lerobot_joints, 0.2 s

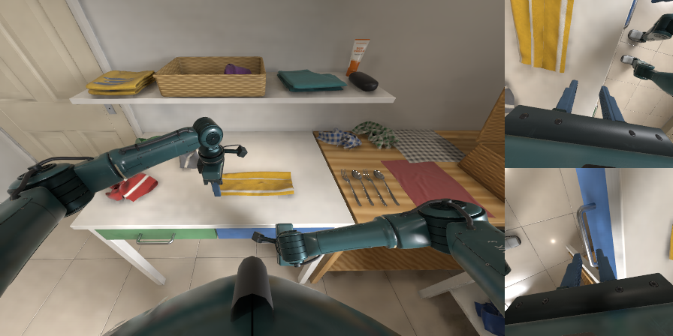R joints 59 31 -109 109 -158 72 10, 391 -97 794, 46 0 -89, 89 1 46, 26. L joints 70 27 -76 87 72 -93 -32, 500 111 956, 0 0 -100, -100 -2 0, 40. Torso joints 471. Base. Head 0 43. Camera 112 0 1404, 73 0 -68, 0 -100 0
{"right_j1.pos": 58.6, "right_j2.pos": 31.0, "right_j3.pos": -108.7, "right_j4.pos": 109.2, "right_j5.pos": -158.5, "right_j6.pos": 72.1, "right_j7.pos": 9.6, "right_grip.pos": 24, "left_j1.pos": 70.2, "left_j2.pos": 27.0, "left_j3.pos": -76.3, "left_j4.pos": 86.6, "left_j5.pos": 72.0, "left_j6.pos": -93.1, "left_j7.pos": -32.0, "left_grip.pos": 36, "t1.pos": 470.5, "forward.pos": 0.0, "left.pos": 0.0, "turn_left.pos": 0.0, "pan.pos": 0.0, "tilt.pos": 43.0}

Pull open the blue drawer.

{"right_j1.pos": 58.3, "right_j2.pos": 30.3, "right_j3.pos": -109.4, "right_j4.pos": 108.3, "right_j5.pos": -159.4, "right_j6.pos": 71.7, "right_j7.pos": 10.5, "right_grip.pos": 24, "left_j1.pos": 70.3, "left_j2.pos": 27.0, "left_j3.pos": -76.3, "left_j4.pos": 86.6, "left_j5.pos": 72.0, "left_j6.pos": -93.2, "left_j7.pos": -32.0, "left_grip.pos": 36, "t1.pos": 470.3, "forward.pos": 0.2, "left.pos": 0.0, "turn_left.pos": 0.0, "pan.pos": 0.1, "tilt.pos": 42.8}
